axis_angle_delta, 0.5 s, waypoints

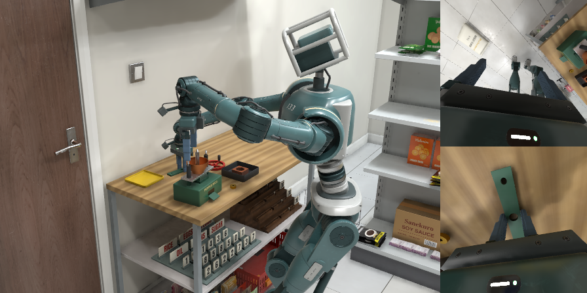R 598 -386 13, 0 -1 -100, 78 -62 0, 30. L 442 238 354, 0 0 -100, 0 -100 0, 110. Base. Camera 184 1636 904, 11 -93 -35, -99 -11 0

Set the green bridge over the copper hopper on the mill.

right position: -0.8 2.0 4.9; rotation: -0.03 0.04 1.00 1.4; gripper: 0.0
base: 0.0 0.0 0.0
